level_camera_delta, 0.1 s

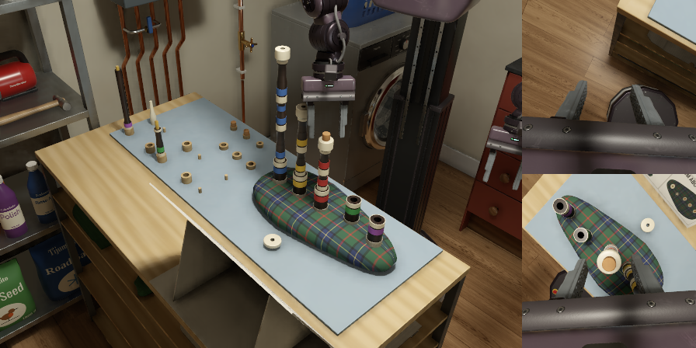R 143 616 973, 1 95 -30, -100 0 -3, 56. L 574 762 983, -16 94 -30, -89 0 46, 56. Base. Camera 903, 0 60 80, 100 0 0

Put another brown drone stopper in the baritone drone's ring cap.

R500481503500500500500 L500500500 B500500500
